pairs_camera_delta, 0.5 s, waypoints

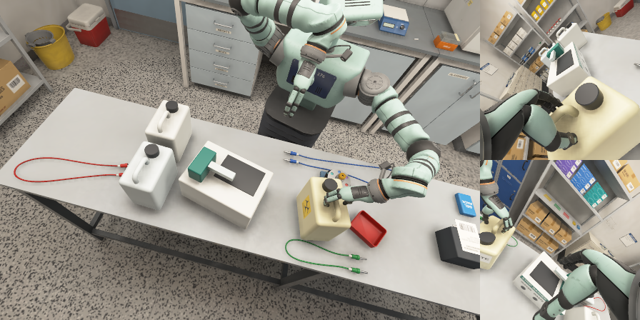R 158 -163 683, -11 52 85, -48 72 -50, 81, tips 13 -10 103, 20 89 104, 5 90 105. L 299 130 739, -12 52 85, 99 5 11, 46, tips 13 -13 104, 21 -73 105, 5 -71 104. Base. Camera 853, 11 -52 -85

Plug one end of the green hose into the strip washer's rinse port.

R: position x=+0 y=+0 z=+0 | L: position x=+3 y=-15 z=-25 rotation rx=+0.0 ry=+0.1 rz=-0.1 grip=-1 thumb thumb_x=+0 thumb_y=+4 thumb_z=+0 index index_x=+0 index_y=+5 index_z=+0 middle middle_x=+1 middle_y=+2 middle_z=+1 | base forward=+0 left=+0 turn_left=+0.0
